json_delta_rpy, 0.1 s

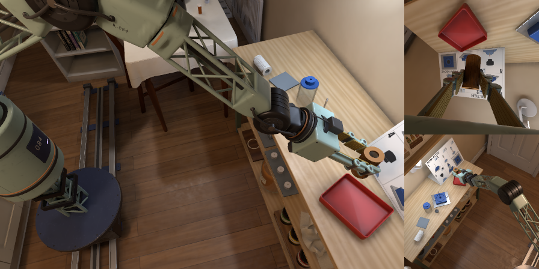R 1188 -440 208, 77 -29 -56, 36 93 1, 48. Camera 729 -718 887, 4 59 -81, 97 -21 -11

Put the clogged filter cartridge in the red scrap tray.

{"arm": {"position": {"x": -1.7, "y": -17.6, "z": -14.0}, "rotation": {"roll": -0.2, "pitch": -0.2, "yaw": -1.0}, "grip": 0.22}}
